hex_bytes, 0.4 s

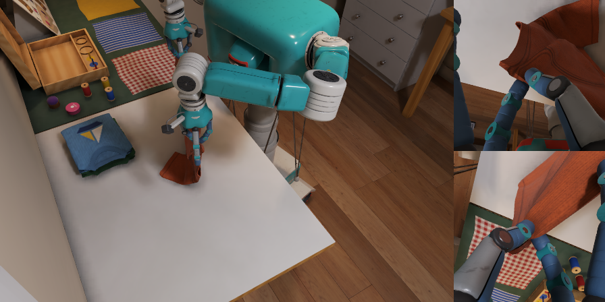R -140 744 1045, 8 100 1, -99 8 -15, 0, tips 0 -3 125, 75 0 122, 0 11 126, -83 0 119. L -74 743 675, 1 100 1, -100 1 -7, 0, tips 0 4 125, 76 0 122, 0 -10 125, -75 0 122. Base. Camera 982, 0 76 65, 100 0 0

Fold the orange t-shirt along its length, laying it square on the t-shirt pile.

7FF6EC92D8647F2801FFF8008008008008008008008008008008008007EF7059128698057FEFFF800800800800800800800800800800800800800800800
